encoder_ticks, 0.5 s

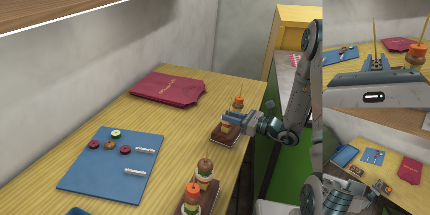R joints 89 50 -3 123 110 86 8, 258 -477 112, 93 -36 -5, -36 -93 0, 26. Torso joints 499. Base. Camera 312 374 657, 20 -82 -53, -97 -23 0
3058,2614,2016,3445,3301,3031,2138,26,499,0,0,2048

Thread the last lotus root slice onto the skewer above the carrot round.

3054,2516,1967,3498,3243,2963,2198,34,499,0,0,2048
